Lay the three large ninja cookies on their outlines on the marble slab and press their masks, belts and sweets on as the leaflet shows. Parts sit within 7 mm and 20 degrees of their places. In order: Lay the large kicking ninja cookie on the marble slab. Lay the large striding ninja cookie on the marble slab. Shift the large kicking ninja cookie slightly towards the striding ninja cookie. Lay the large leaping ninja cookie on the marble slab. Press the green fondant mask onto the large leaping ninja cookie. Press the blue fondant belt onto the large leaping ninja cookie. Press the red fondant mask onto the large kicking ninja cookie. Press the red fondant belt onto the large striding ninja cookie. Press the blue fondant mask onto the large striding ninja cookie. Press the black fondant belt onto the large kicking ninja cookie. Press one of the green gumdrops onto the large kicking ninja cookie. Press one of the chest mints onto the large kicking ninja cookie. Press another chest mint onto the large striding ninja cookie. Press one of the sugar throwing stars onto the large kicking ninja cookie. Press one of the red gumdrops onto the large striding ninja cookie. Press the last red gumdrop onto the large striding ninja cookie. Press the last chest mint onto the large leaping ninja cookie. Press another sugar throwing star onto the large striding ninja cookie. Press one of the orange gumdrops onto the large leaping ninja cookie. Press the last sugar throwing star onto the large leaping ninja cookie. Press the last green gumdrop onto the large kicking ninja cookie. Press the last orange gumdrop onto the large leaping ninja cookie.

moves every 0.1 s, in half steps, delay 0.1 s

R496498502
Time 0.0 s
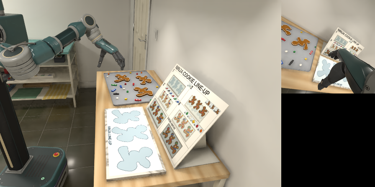C527 R468577470500600500600500499096t515488623i521606624m504606625r487607622l472604602e398555405

Rm500498500
Ri498500500m500481499r500489501l500498501
R499500503i496500500m500456485r500458494l502476507
Ri495500500m502444462r502436467l506446496
Rm502458456r503448447l507438468
Ri498500500m502481468r502475456l504461454
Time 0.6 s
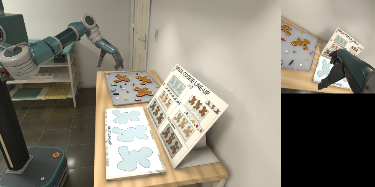C527 R468577470500600500600500499081t515488623i518606624m504562610r488564615l474578609e398555405

Rl502488462
Rm500499493
Rm500500495r500501495l501501494
Rr500500498l500500498 B501499503
Rr500500498 B505498512
